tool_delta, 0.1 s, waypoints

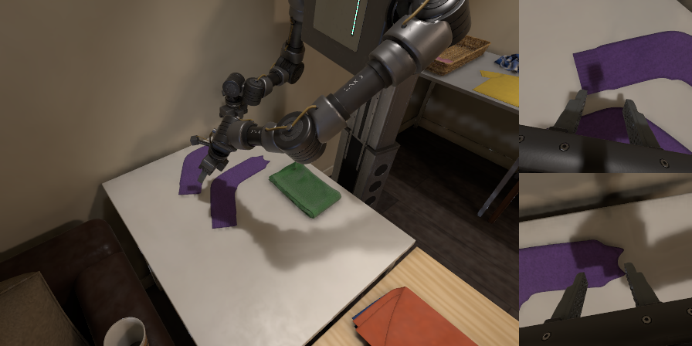R -108 769 1105, -6 100 2, 74 3 68, 52. L -189 759 815, -44 89 15, 39 4 92, 50. Base. Camera 1627, 0 68 74, 100 0 0

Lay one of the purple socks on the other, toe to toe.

R499500501498499501500 L520480519511504477500 B500500500
